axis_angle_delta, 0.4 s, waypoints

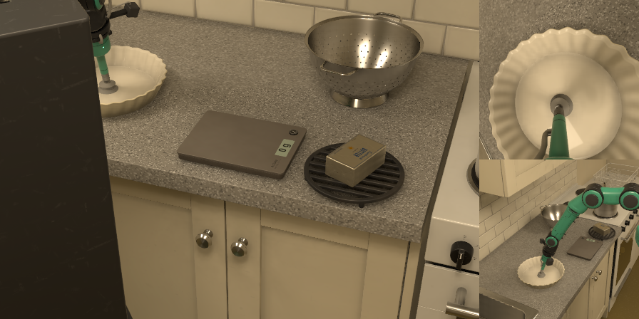R 558 -305 -3, 26 -16 -95, -94 -25 -22, 0. Camera -917 58 857, 75 -34 -57, -42 -91 -1

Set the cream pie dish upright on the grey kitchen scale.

position: -0.2 0.2 0.1; rotation: -0.52 -0.85 -0.04 0.7
